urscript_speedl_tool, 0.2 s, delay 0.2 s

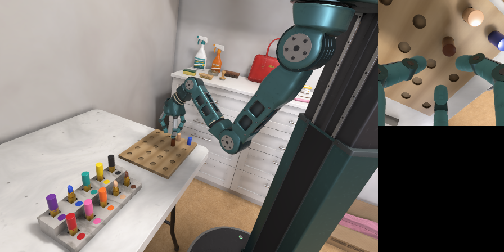R -20 455 807, -1 100 -1, 95 0 -33, 42, tips 0 -29 152, 25 15 152, -25 15 153. Base. Camera 551, 6 46 89, 99 -12 0

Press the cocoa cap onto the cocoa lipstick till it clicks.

speedl(in_tool([0.012, 0.001, 0.032, 0.00, 0.00, 0.00]), a=5)
rq_move(182)
set_thumb([0.000, 0.000, 0.000])
set_index([0.000, 0.000, 0.000])
set_middle([0.000, 0.000, 0.000])
set_base([0.000, 0.000, 0.00])
